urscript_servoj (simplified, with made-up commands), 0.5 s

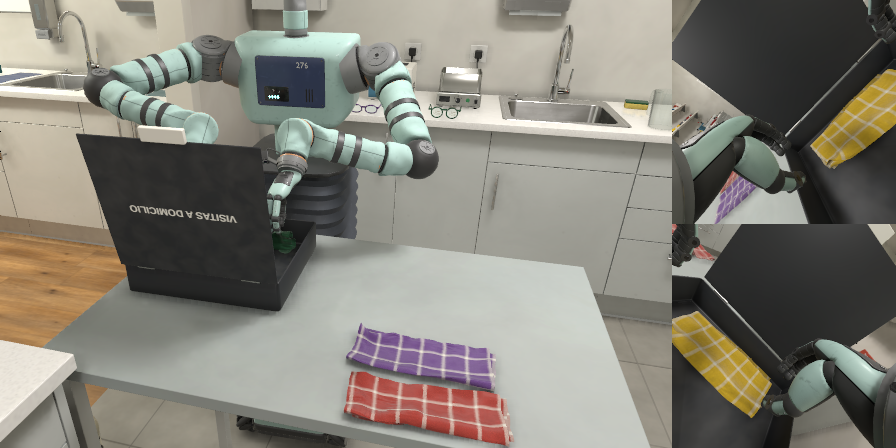R joints 72 53 -81 119 55 -91 121, 488 -122 132, 16 0 -99, 99 -1 16, 34, tips 13 16 105, 18 63 105, 3 63 105. L joints 48 34 -50 114 50 -109 102, 490 80 132, 15 -1 -99, -99 2 -15, 34, tips 13 -16 104, 18 -63 105, 3 -62 105. Torso joints 312. Base. Camera 1421 385 598, -89 -17 -43, -19 98 1
right: servoj([1.2580, 0.9210, -1.4185, 2.0736, 0.9622, -1.5919, 2.1145])
right: rq_move(147)
right: set_thumb([0.013, 0.016, 0.105])
right: set_index([0.018, 0.063, 0.105])
right: set_middle([0.003, 0.063, 0.105])
left: servoj([0.8342, 0.5966, -0.8809, 1.9964, 0.8796, -1.8940, 1.7725])
left: rq_move(146)
left: set_thumb([0.013, -0.016, 0.104])
left: set_index([0.018, -0.063, 0.105])
left: set_middle([0.003, -0.062, 0.105])
set_torso([0.312])
set_base([0.000, 0.000, 0.0000])

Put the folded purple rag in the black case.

right: servoj([1.2613, 0.9096, -1.4152, 2.0935, 0.9636, -1.6315, 2.1463])
right: rq_move(146)
right: set_thumb([0.013, 0.015, 0.104])
right: set_index([0.018, 0.064, 0.105])
left: servoj([0.8264, 0.6143, -0.8756, 2.0266, 0.8728, -1.9063, 1.7757])
left: rq_move(147)
left: set_index([0.017, -0.063, 0.105])
left: set_middle([0.003, -0.063, 0.105])
